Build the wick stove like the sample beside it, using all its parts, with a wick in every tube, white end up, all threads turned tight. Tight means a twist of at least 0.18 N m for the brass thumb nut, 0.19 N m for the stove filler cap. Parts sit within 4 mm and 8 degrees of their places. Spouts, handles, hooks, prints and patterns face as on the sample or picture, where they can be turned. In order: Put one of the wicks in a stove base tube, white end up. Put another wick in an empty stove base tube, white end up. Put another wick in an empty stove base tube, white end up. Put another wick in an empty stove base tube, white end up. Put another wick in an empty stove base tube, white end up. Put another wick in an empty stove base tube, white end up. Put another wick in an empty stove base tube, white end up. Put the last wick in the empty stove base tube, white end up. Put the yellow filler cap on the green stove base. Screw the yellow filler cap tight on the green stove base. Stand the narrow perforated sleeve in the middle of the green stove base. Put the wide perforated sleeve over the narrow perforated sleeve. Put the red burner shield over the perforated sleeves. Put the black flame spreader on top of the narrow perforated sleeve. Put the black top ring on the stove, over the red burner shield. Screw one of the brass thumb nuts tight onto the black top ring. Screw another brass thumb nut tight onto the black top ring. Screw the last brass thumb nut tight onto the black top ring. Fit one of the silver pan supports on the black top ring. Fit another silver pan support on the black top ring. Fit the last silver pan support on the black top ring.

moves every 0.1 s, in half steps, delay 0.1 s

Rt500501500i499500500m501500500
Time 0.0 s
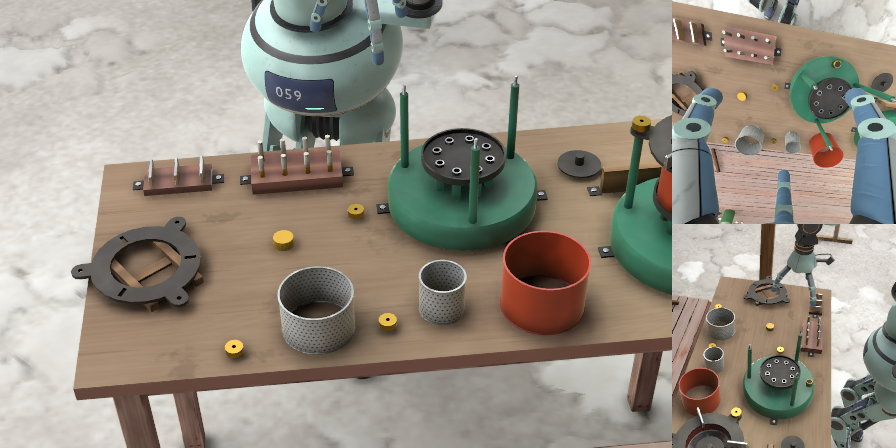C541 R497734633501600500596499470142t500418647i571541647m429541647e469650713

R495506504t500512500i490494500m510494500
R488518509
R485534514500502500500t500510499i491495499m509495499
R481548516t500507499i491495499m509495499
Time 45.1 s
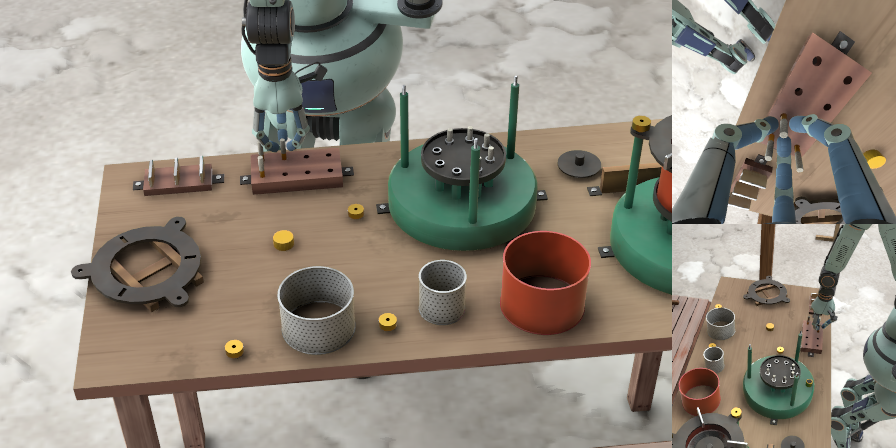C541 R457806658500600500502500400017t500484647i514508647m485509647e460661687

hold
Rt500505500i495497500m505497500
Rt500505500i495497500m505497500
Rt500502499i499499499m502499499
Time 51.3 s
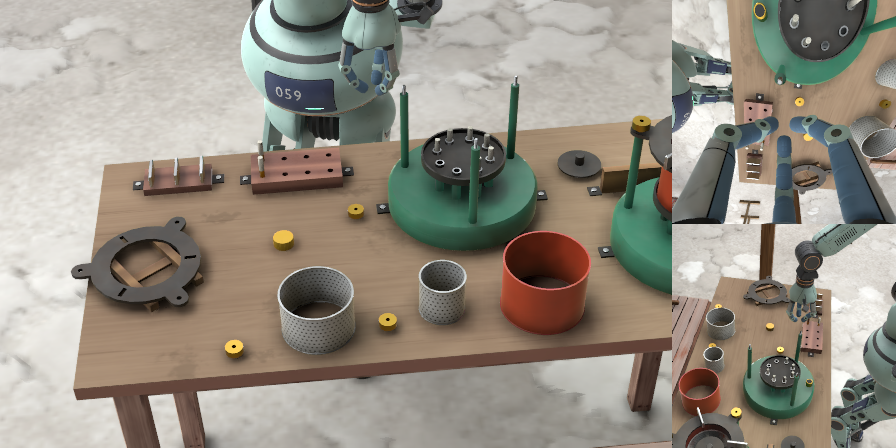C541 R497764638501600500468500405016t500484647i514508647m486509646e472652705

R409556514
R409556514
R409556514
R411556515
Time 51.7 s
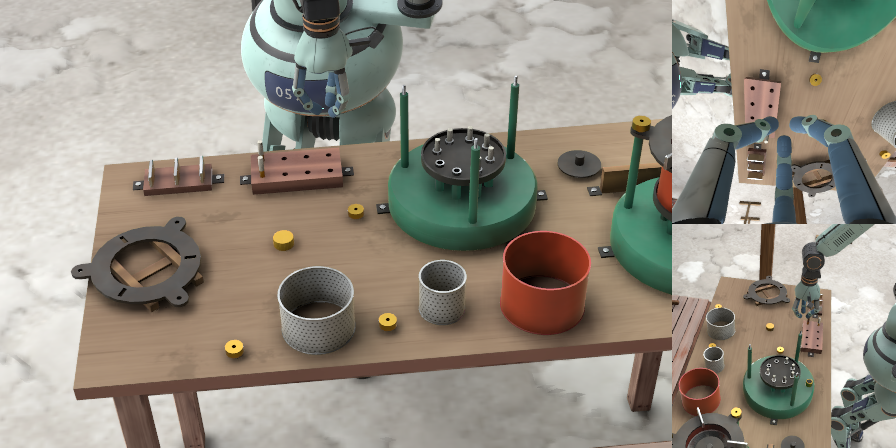C541 R477776641501600500468500405016t500484647i514508647m486509646e468652704

R411558515
R413562512
R418566513502500501500
R427570510
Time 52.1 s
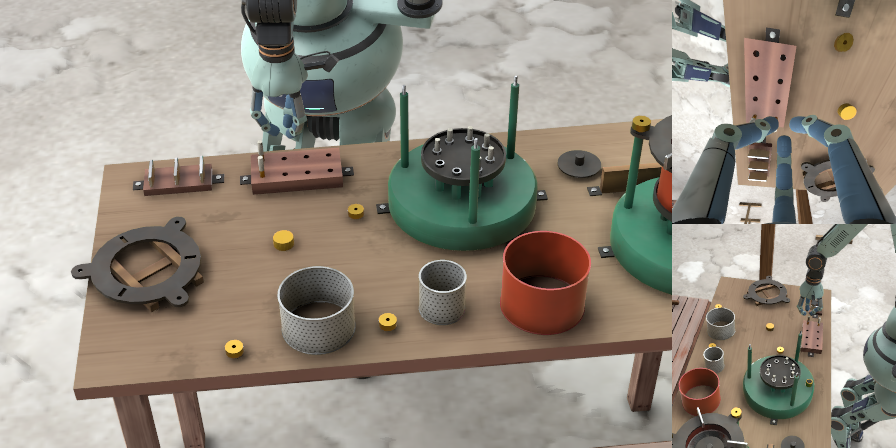C541 R457790644500600500467500405016t500484647i514508647m486509646e463655697

R444572508
R468564506
R490548503
R500528500
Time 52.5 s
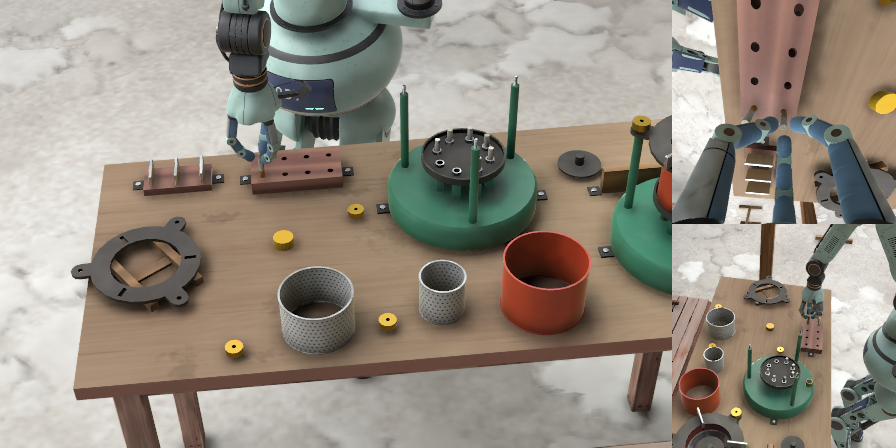C541 R447804646500600500467500405016t500484647i514508647m486509646e457662685

hold
hold
hold
Rt500505500i496497500m504497500
hold
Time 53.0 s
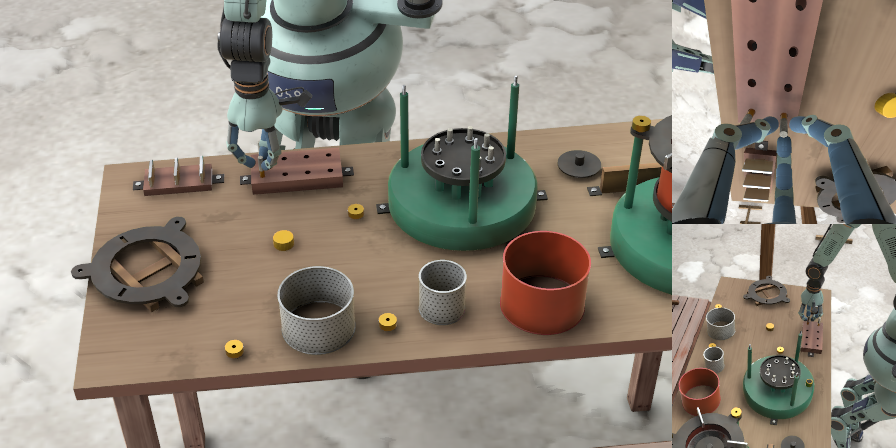C541 R447806646500600500468500405016t500484647i514508647m486509646e456664682

Rt500505500i495497500m504497500
Rt500505500i495497500m504498500
Rt500503500i497498500m502499500
Rt500506497i492495495m508496496
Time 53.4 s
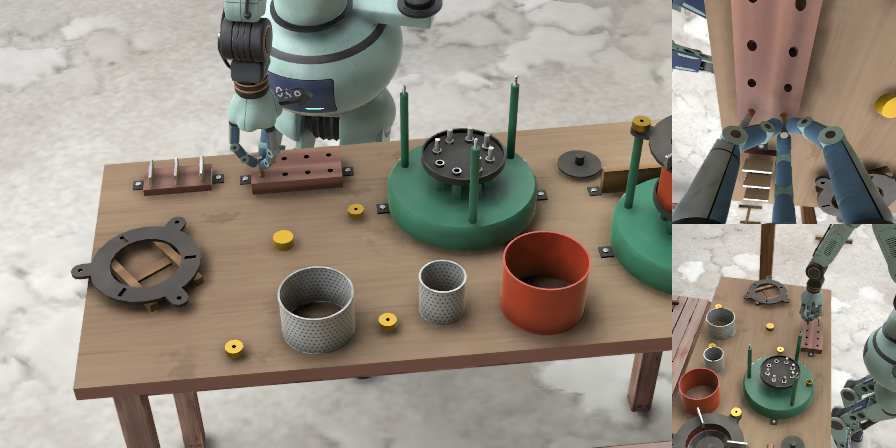C541 R447806646500600500468500405007t500489647i510506648m489506647e456664682

Rt500511493i485491489m515491490
Rt500515490i480488484m521488485
R500496500i481489486m520489486
R500480500
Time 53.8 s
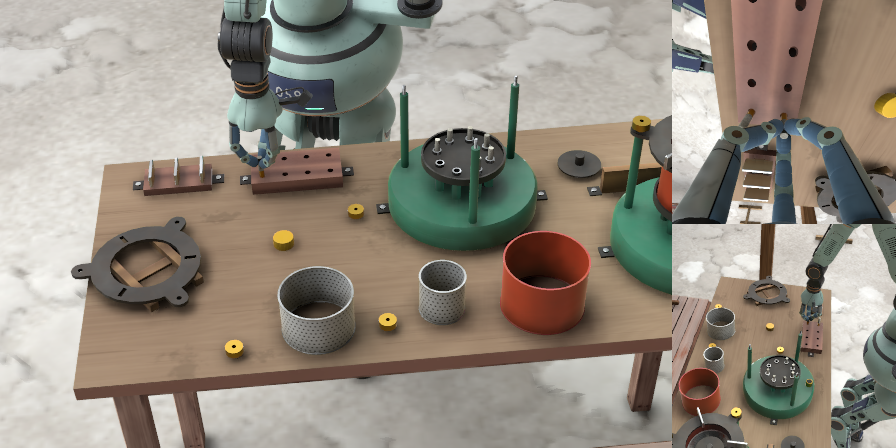C541 R447806646500600500468500405003t500491646i508504646m491505646e456664682

R502460501
R508446499t500514492
R522438494
R545438487
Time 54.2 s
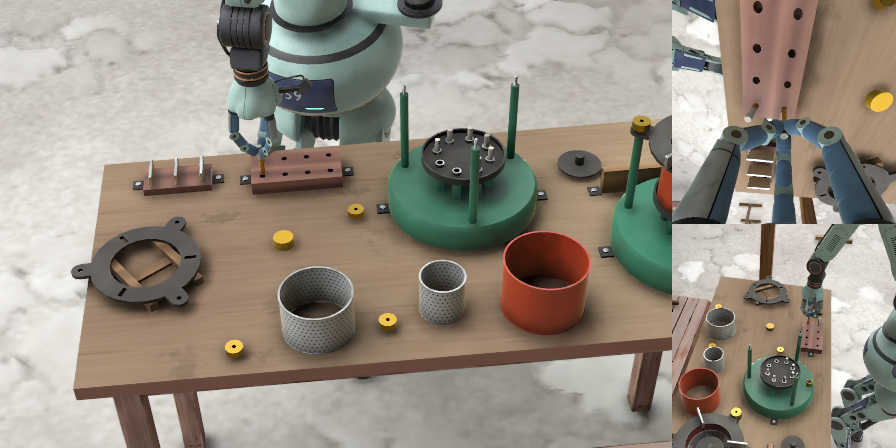C541 R448798646500600500468500405003t500491646i508504646m491505646e458660689

R567442481
R580450477
R585456477
R591460476
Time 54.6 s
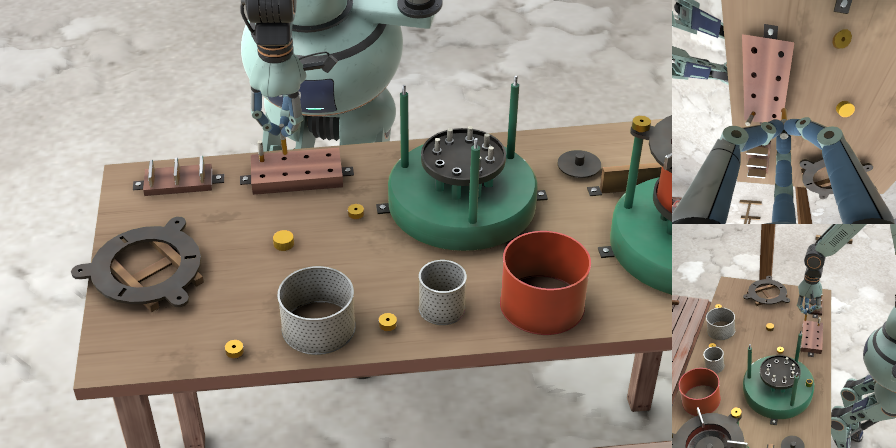C541 R461785642499600500468500405003t500491646i508504646m491505646e464655697

R591464476
R589466475
R589464475
R589466475
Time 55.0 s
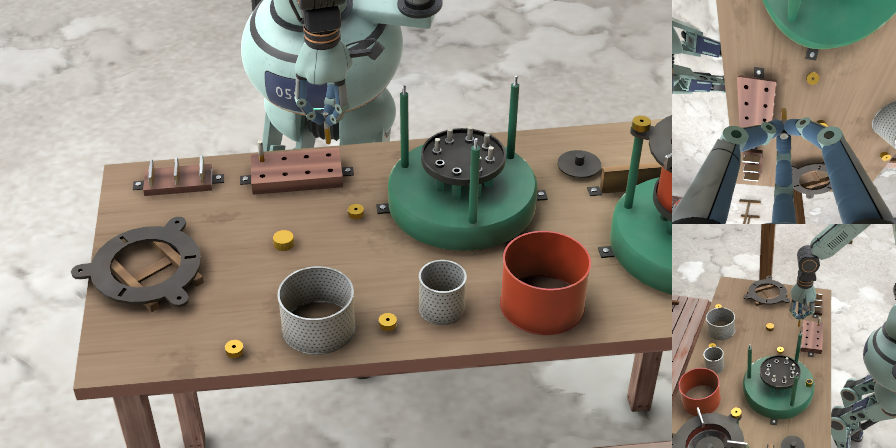C541 R482777637499600500468500405003t500491646i508504646m491505646e470654699

R589466475
R589466475
R592468474498500499500i481491487m519489486
R592478474
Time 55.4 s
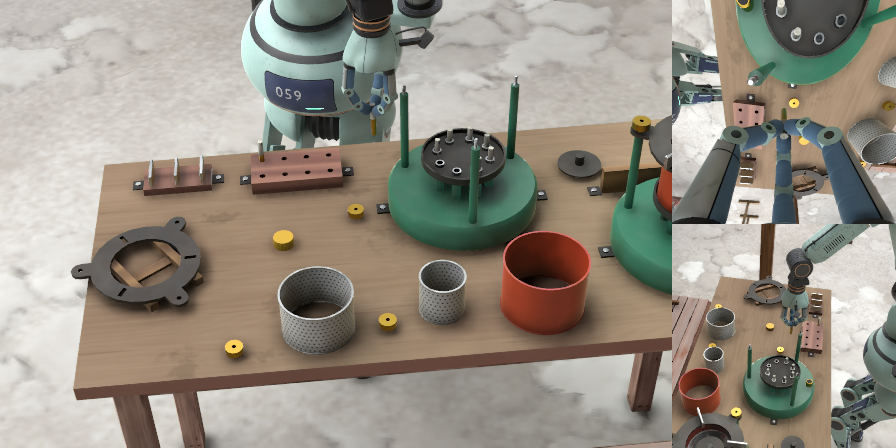C541 R502769631499600500468500405003t500491646i508504646m491505646e475655696

R594492475
R585522477
R568548479
R541560489
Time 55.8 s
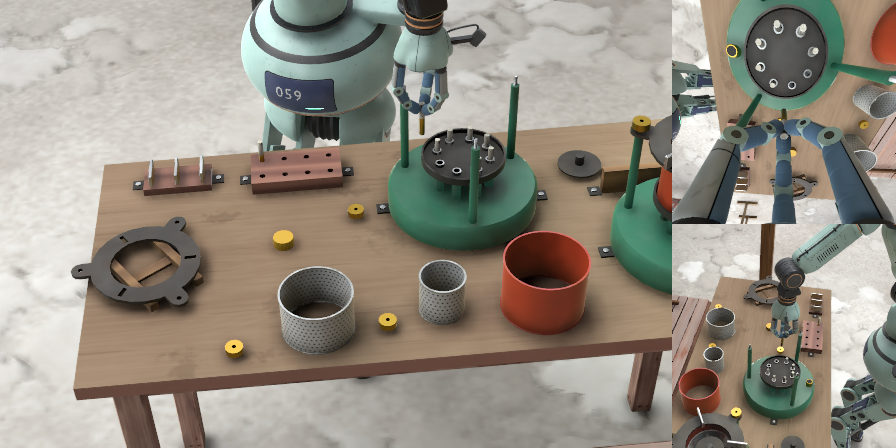C541 R521768626499600500468500405003t500491646i508505646m491505646e484660690

R515556496
R503532500
hold
hold
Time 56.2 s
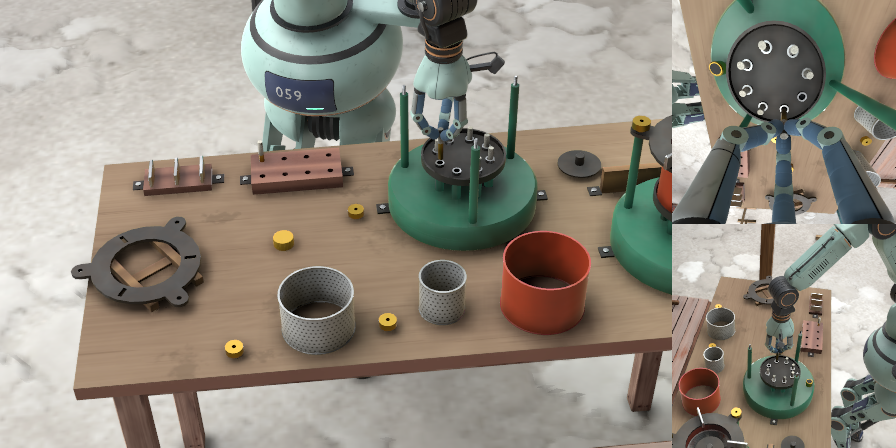C541 R527779624500600500468500405003t500491646i508505646m491505646e489665683

R497504500t500517490i479488484m523487483
R497508500t500520487i475486480m526485479
R498512499i474486479m527485478
R500516500
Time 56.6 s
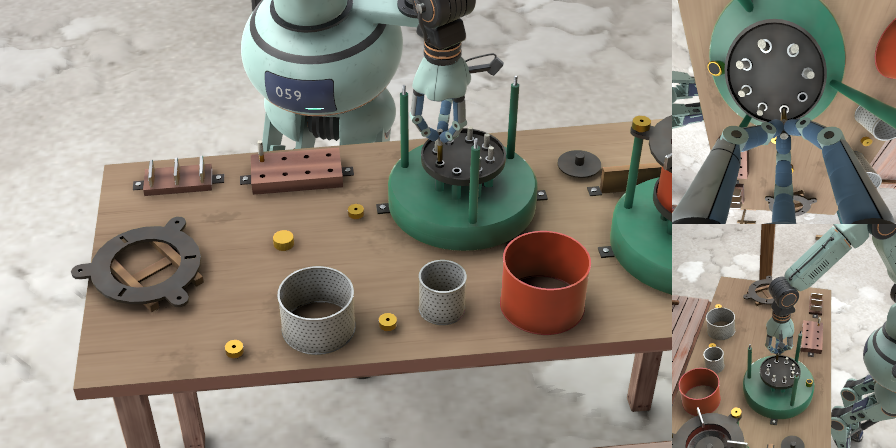C541 R527780624500600500468500405003t500491646i508504646m491505646e489665683

R500524500
R500532500
R503538500
R502538501
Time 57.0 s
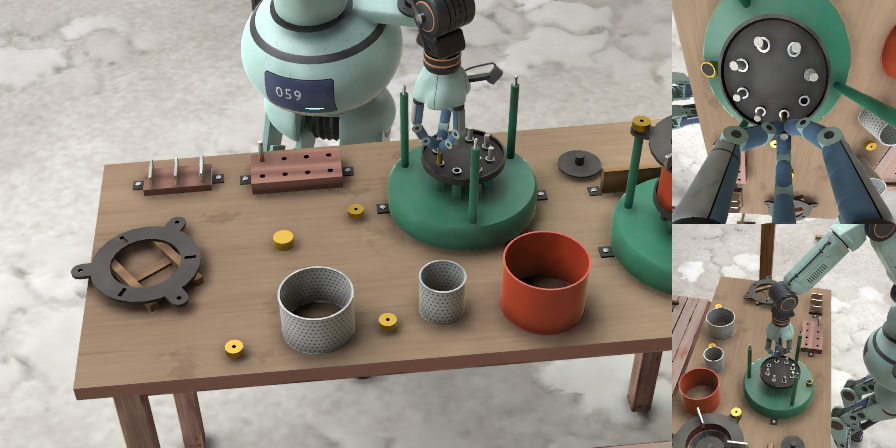C541 R527785624500600500468500405003t500491645i508504646m491505646e490667681

R500532500
R500522500
R500512500
hold
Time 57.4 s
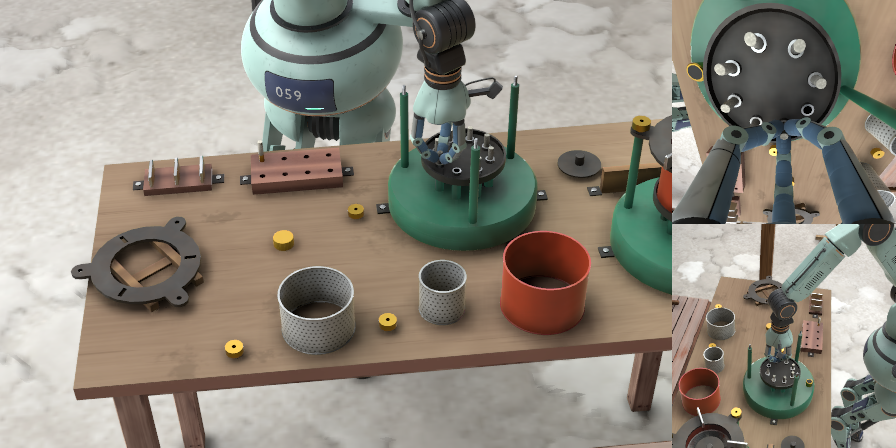C541 R527791624500600500468500405002t500491645i508504646m491505645e492669678

hold
Rt500510494i486492491m515492491
R502504501t500500501i499500500m501500500
R502502501t500498500i502501500m498501500
R500498500t500496500i503502500m497502500
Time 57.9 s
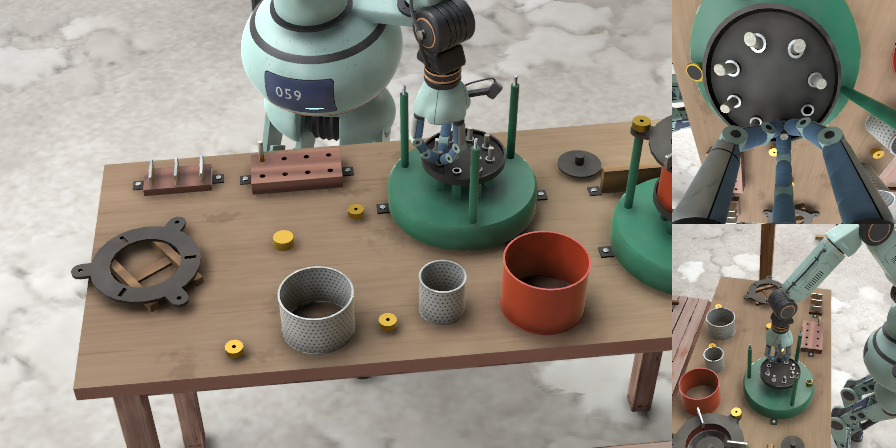C541 R527791624500600500468500405004t500490646i508505646m490505646e492669678

R500480500t500497499
R500454500
R495428504t500498500i502501500
R488410506t500498501i503501501m499501501
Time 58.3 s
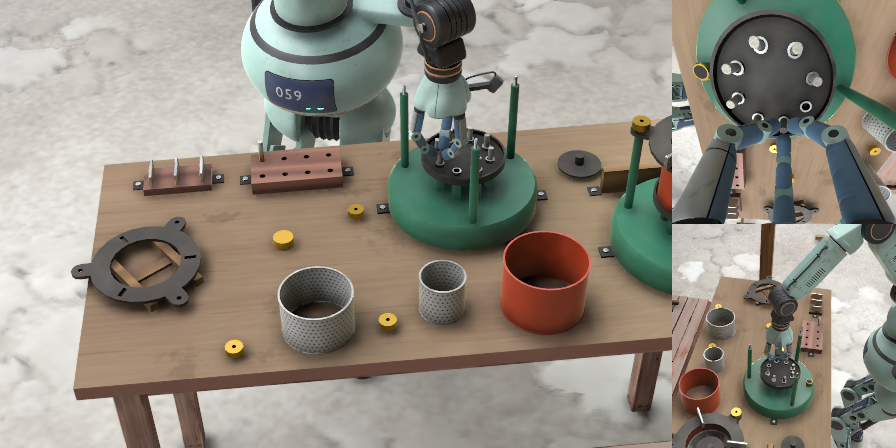C541 R527786624500600500468500405011t500487645i511506646m487507646e491667680

R473408510t500498501
R455412516t500498501
R431440528i501501500m499501500
R414472538
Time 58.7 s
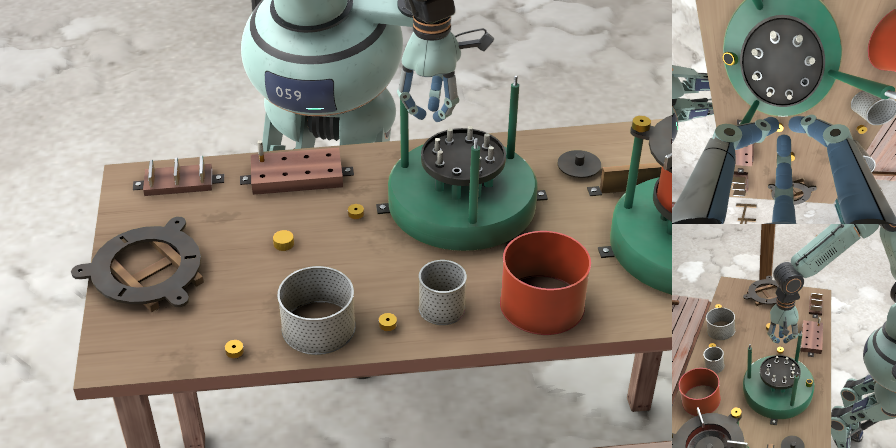C541 R521767626500600499468499405015t500485646i514507647m486508647e483659691

R408504539
R407526537
R407536537
R409538537
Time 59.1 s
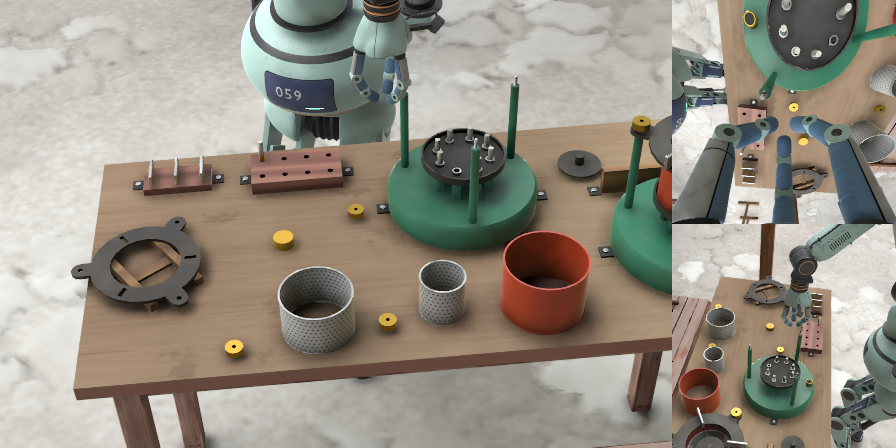C541 R501766635501600499468500405017t500484647i514508647m486508647e474653701

R409540537
R408542539
R410540540
R411540538
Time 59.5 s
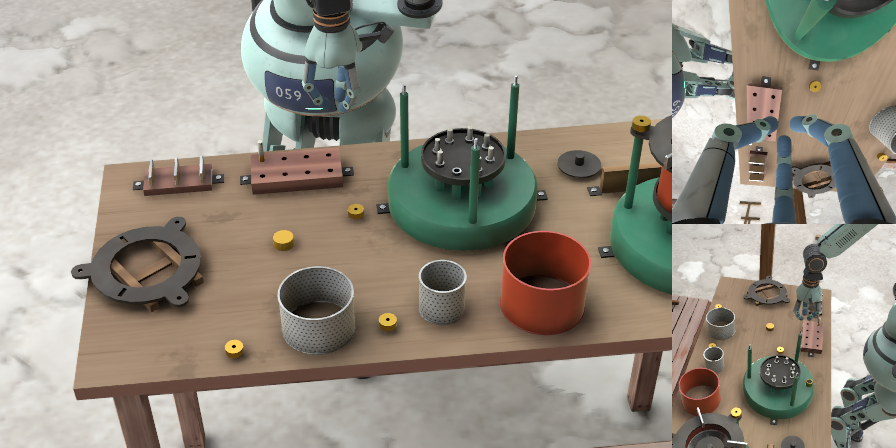C541 R481775643501600499468500405017t500484647i514508647m486509647e468652706

R411542535
R413544535502500501500
R416552535
R423562532
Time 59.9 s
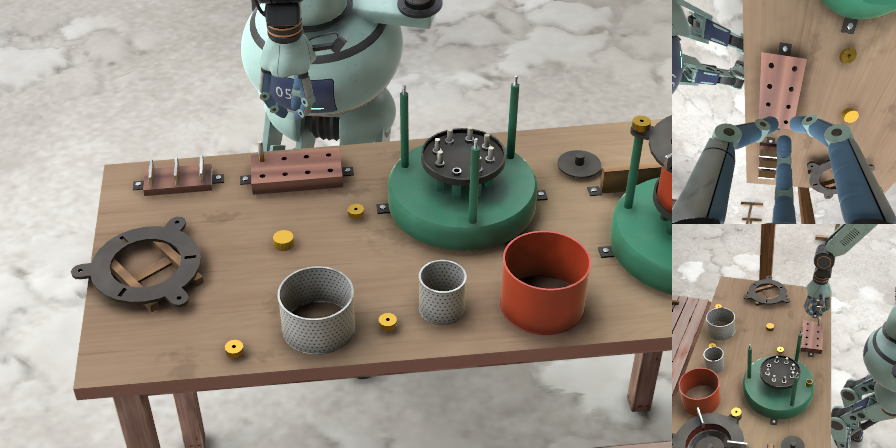C541 R461784652501600500468500405017t500484647i514508647m486509647e464652705

R439572524
R455578516
R477568508
R493550502
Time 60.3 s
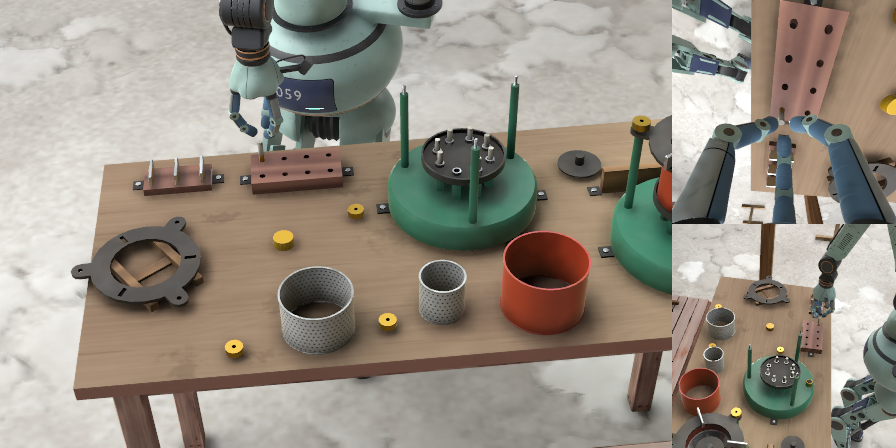C541 R447799657500600500468500405017t500484647i514508647m486509647e458658693

R500528500
hold
R500500500
hold
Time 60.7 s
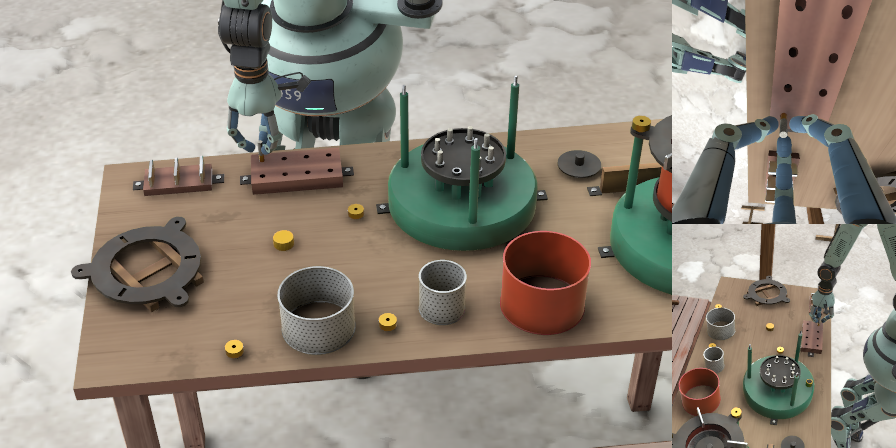C541 R447806658500600500468500405017t500484647i514508647m486509647e456661687

Rt500505500i496498500m504497500
hold
Rt500505500i496497500m504497500
Rt500505500i495497500m505497500
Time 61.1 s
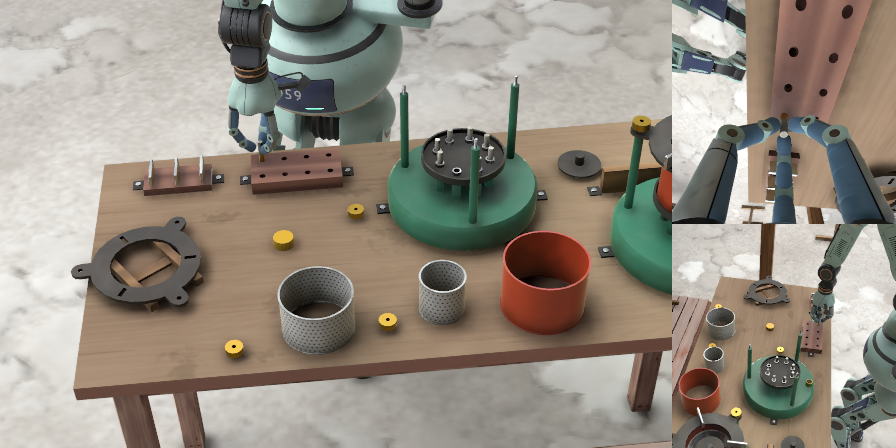C541 R446806658500600500467500405011t500487647i512507647m488507647e456661687

Rt500505500i495497500m505498500
Rt500503498i495498497m505498497
Rt500509495i488493492m512493492
Rt500514491i481489486m519489486
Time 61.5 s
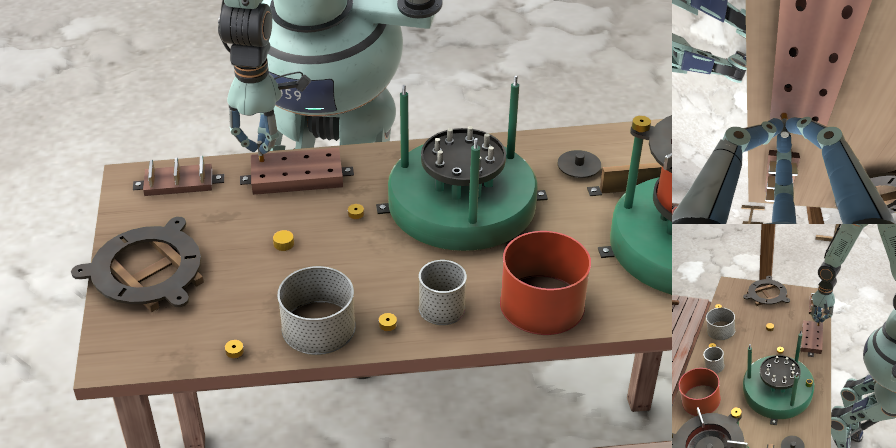C541 R446806658500600500467500405006t500490647i510506648m490506648e456661687

R500496500t500515491i480489486m520489486
R500478500
R503456500
R513440492
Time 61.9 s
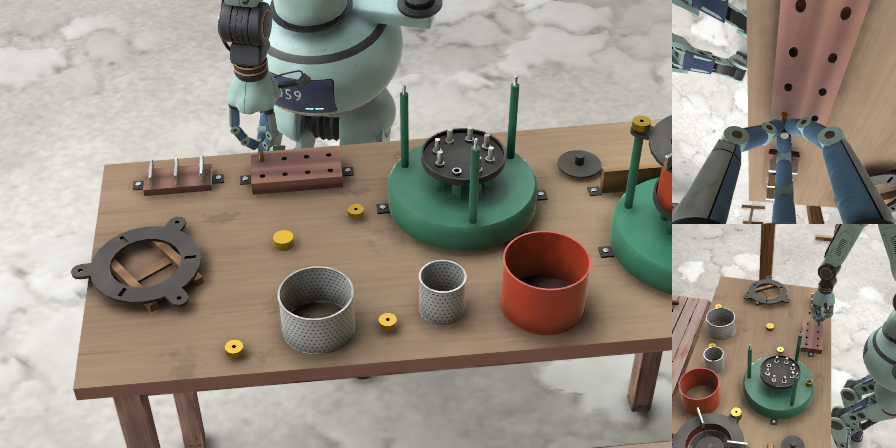C541 R446804658500600500467500405003t500491646i509505646m491505646e456660689

R526434482
R549438465
R570448450
R581458443
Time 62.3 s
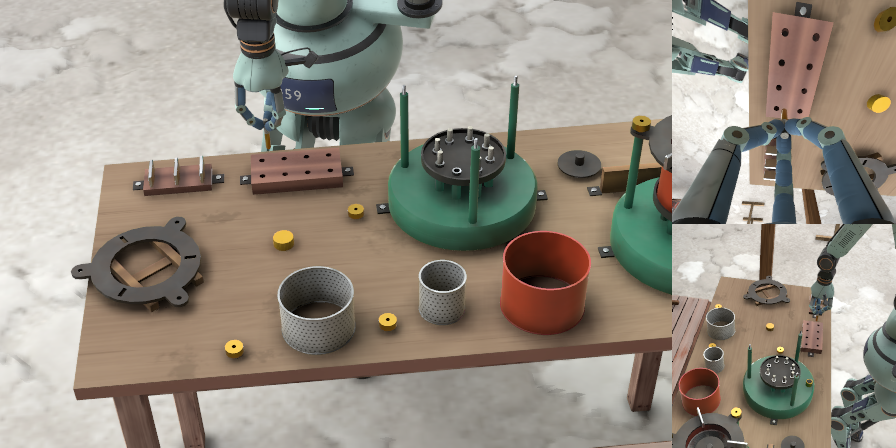C541 R453790653500600500467500405003t500491646i509505646m491505646e462654700

R583466443
R585472444
R589472445
R591472449
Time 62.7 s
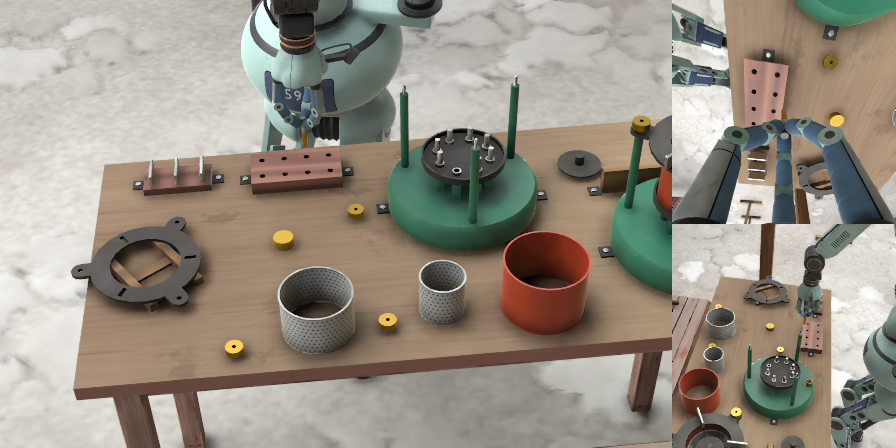C541 R471782641499600500468500405003t500491646i509505646m491505646e467654699

R595472451
R595474457
R597474461
R597472465
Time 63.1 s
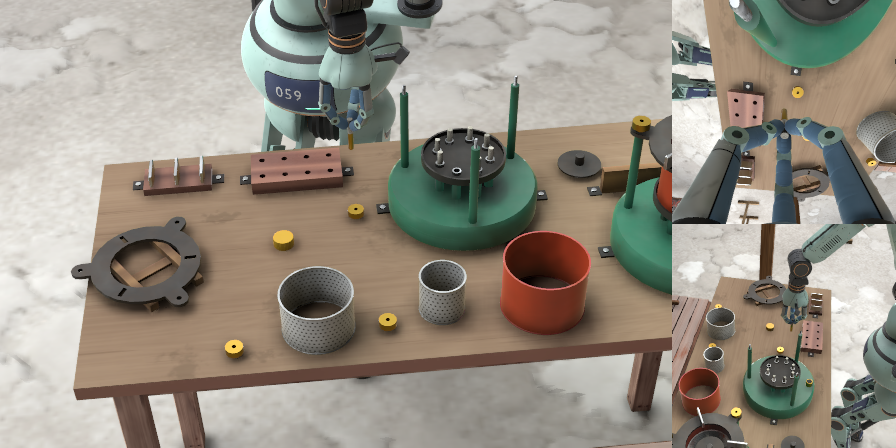C541 R492776630499600501468500405003t500491646i509505646m491505646e473657694

R600472467498500499500
R602476472
R605484474
R601502476
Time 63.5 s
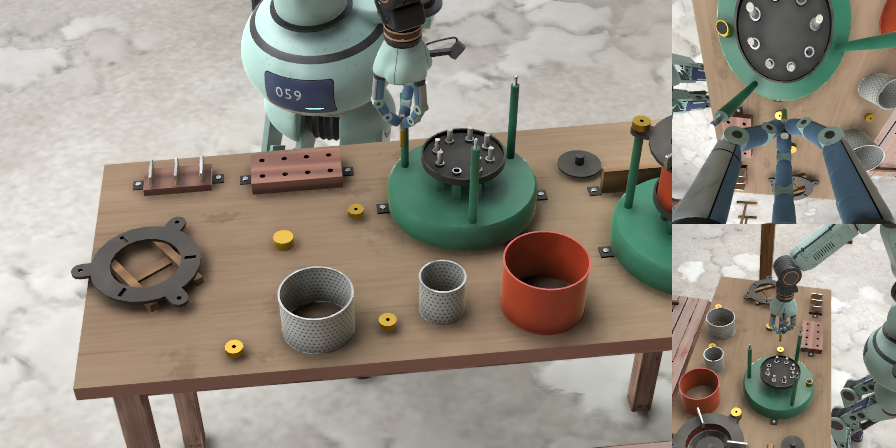C541 R514770623499600500468500405003t500491646i509505646m491505646e482660689

R590522477
R562544484
R528552493
R507536498
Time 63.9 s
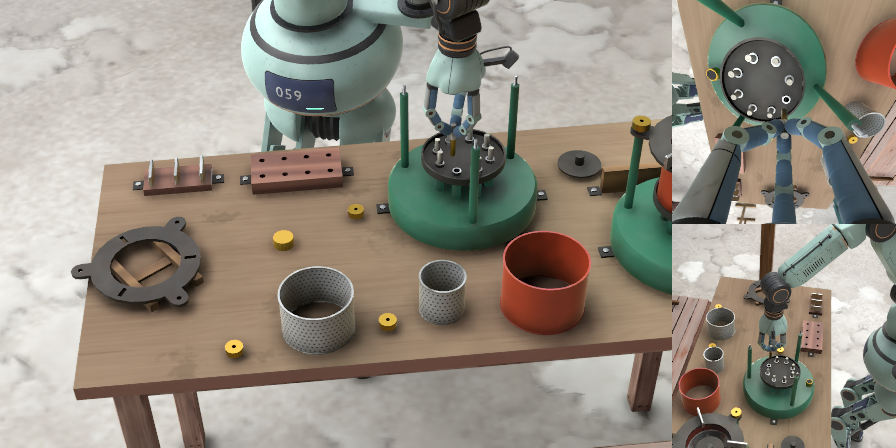C541 R533774618499600500468500405003t500491646i509505646m491505646e492667681

hold
hold
hold
R498510499t500516490i478488483m522486483
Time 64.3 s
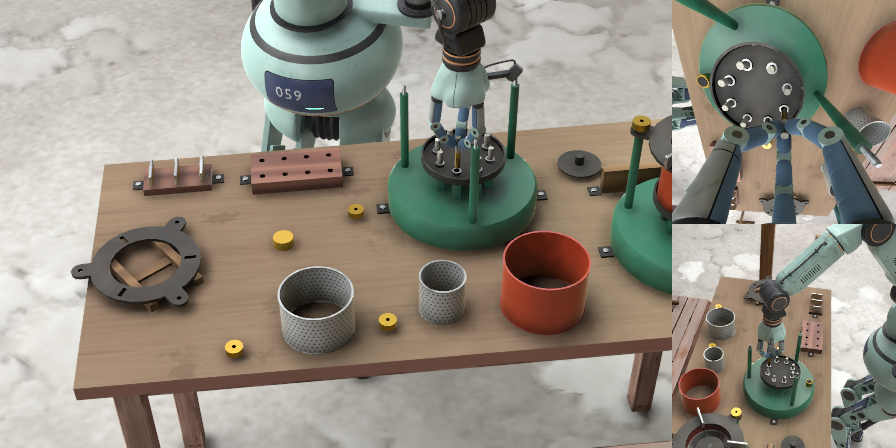C541 R534779618500600500468500405003t500491646i509505646m491505646e493669679

R498520499t500520487i474485479m526484479
R500530500i473485479m527484478
R502534501
R500538503t500520487
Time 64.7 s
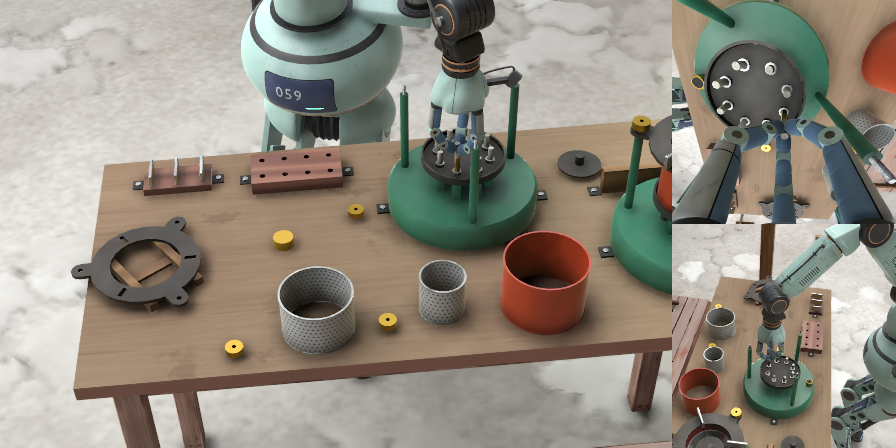C541 R534783618500600500468500405003t500492646i508505646m491504646e494670678

R500538500
R500530500
R500522500
R500512500
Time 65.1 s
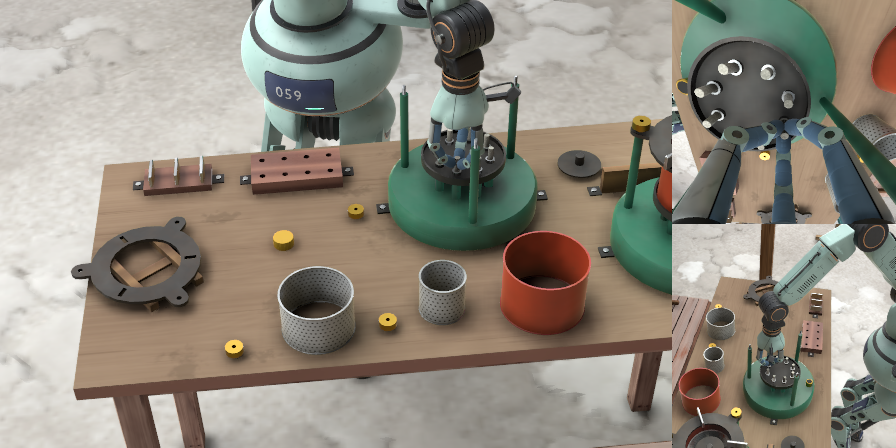C541 R534790618500600500468500405003t500492646i508505646m491504646e496673675

hold
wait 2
R500504500t500510494i486492491m515492491
Rt500501500i499500500m501500500
R500502500t500498500i502501500m498501500
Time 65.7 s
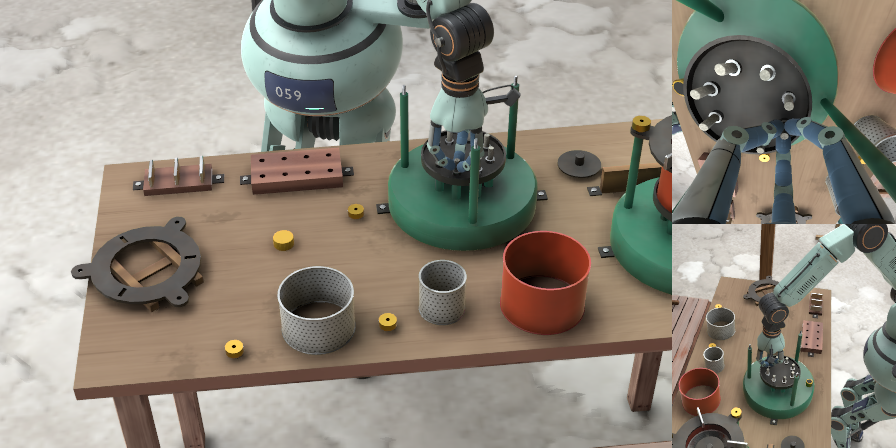C541 R534791618500600500468500405003t500491646i509505646m491504646e496673675

R500498500t500496500i503502500m497502500
R500480500t500489500i509505500m492505500
R500454500t500477500i520511500m481511500
R499430502t500482500i516509500m484509500
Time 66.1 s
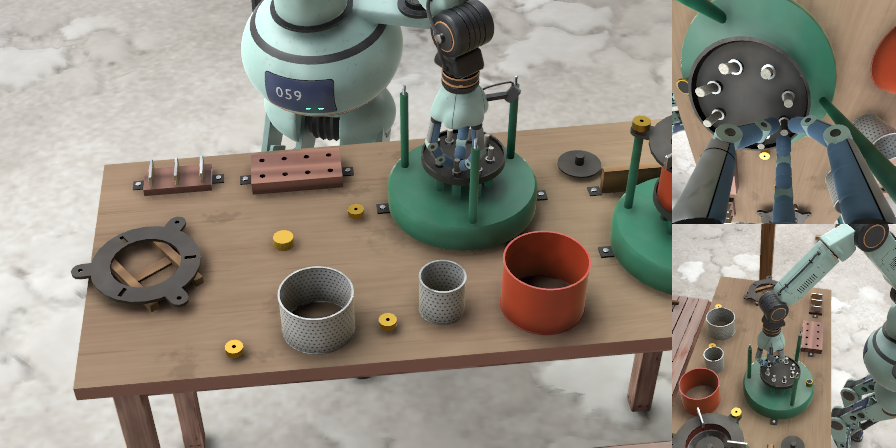C541 R534788618500600500468500405019t500482646i515509646m485508646e495673676

R496410502i510506500m490506500
R486402505
R474402508
R453416512
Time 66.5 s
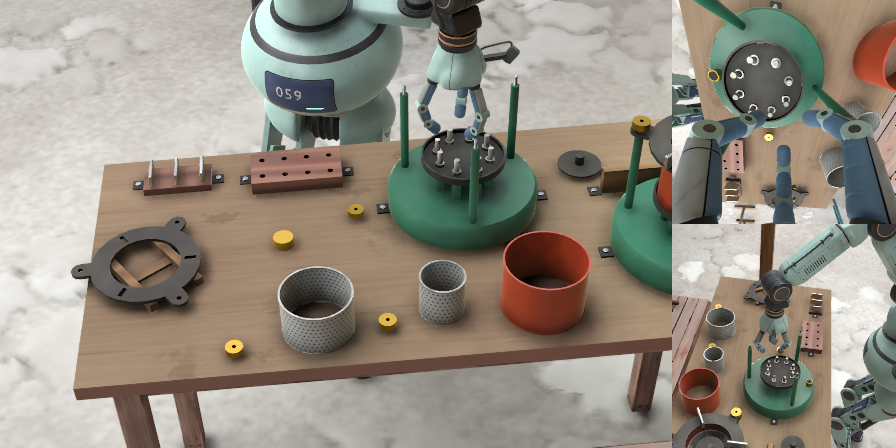C541 R532768619500600500468500405049t500468646i528516646m472516646e491665683

R434440518
R418484523
R409524524
R411548518
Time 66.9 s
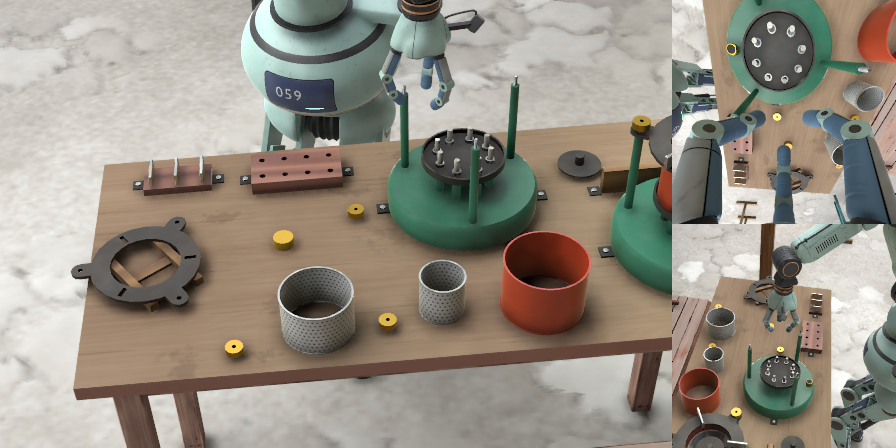C541 R516759623501600500468500405049t500468646i528516646m472516646e481658692

R413560512
R416564505
R417564497
R418564486
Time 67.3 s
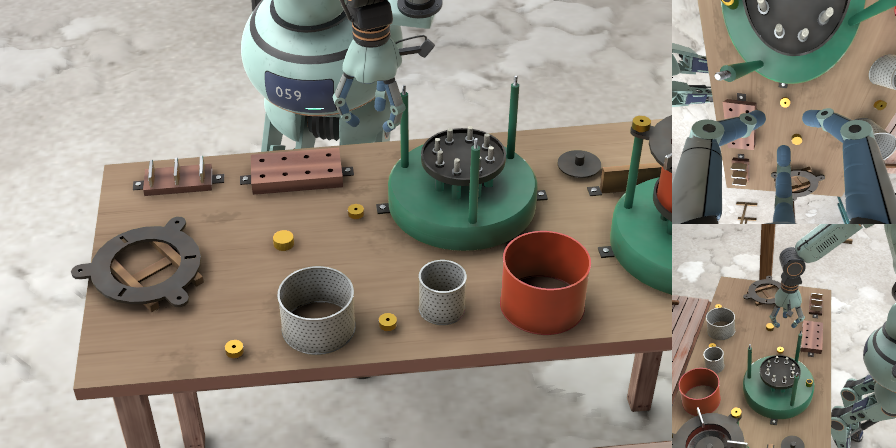C541 R497773625501600500468500405049t500468646i528516646m472516646e475657693

R421562475
R421562468
R423562459
R427562455
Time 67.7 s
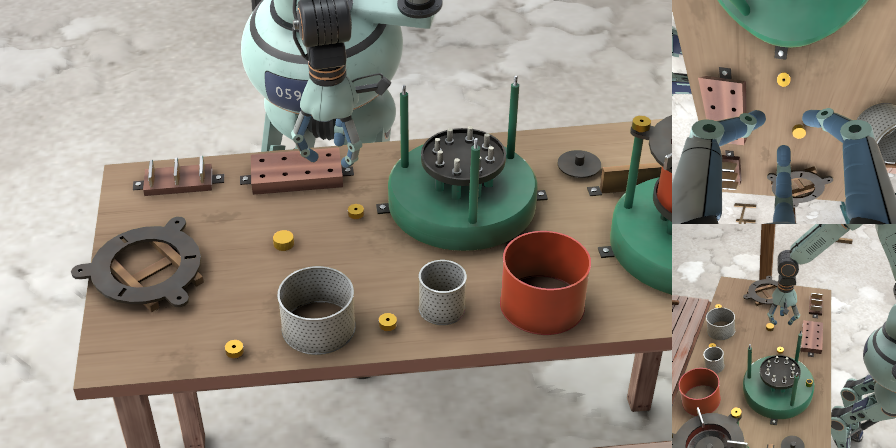C541 R479786620500600500468500405049t500468646i528516646m472516646e471662684

R431564453
R437566455
R441570458
R454568468
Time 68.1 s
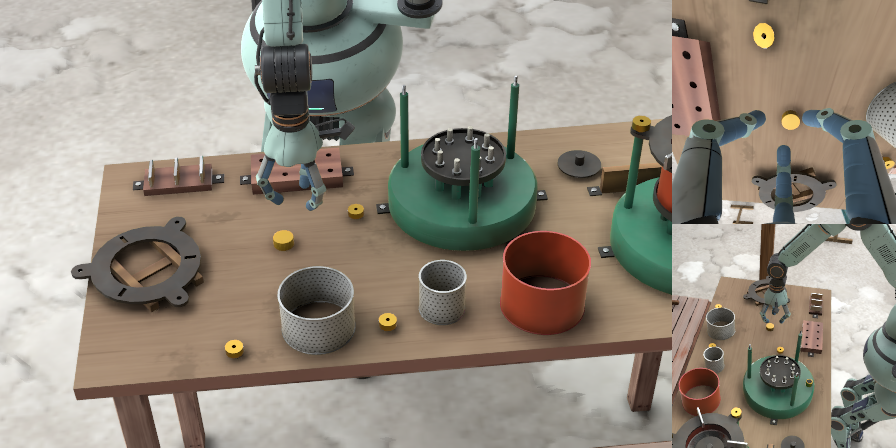C541 R464801610500600500468500405049t500468646i528516646m472516646e465672671

R473556480
R489532492
hold
hold
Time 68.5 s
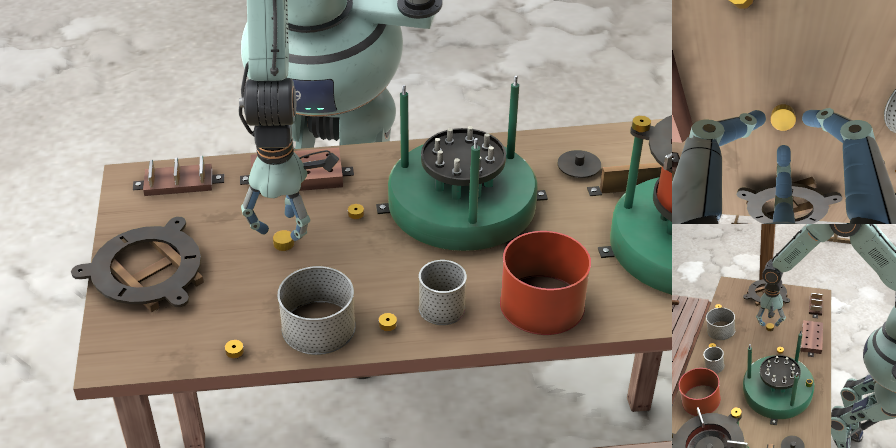C541 R458811606500600500468500405049t500468646i528516646m472516646e462681662

hold
hold
R499516502
R497530500
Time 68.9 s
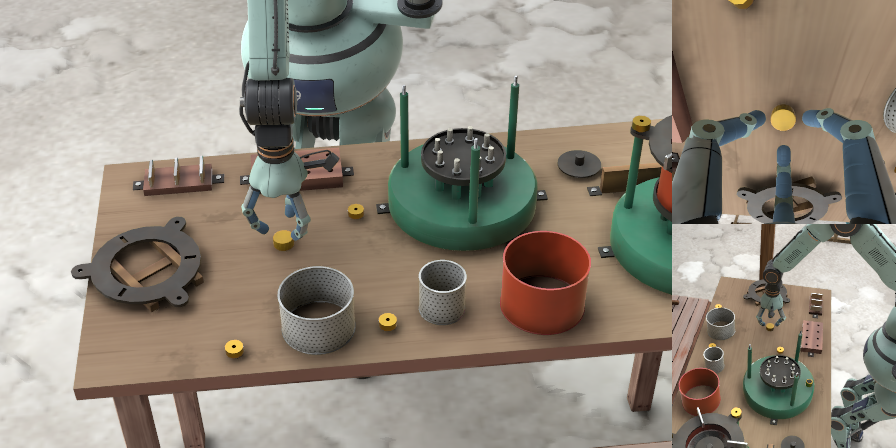C541 R459811606500600499468499405049t500468646i528516646m472516646e462681662

R497536500
R498534499
R499522502
R500506500
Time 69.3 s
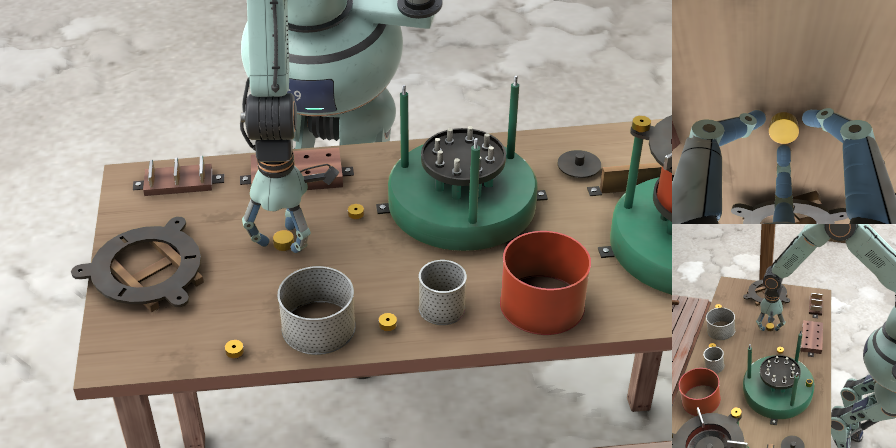C541 R458819606500600500468500405049t500468646i528516646m472516646e462685659

hold
hold
Rt500504500i496498500m504498500
hold
Ri496498500m504498500
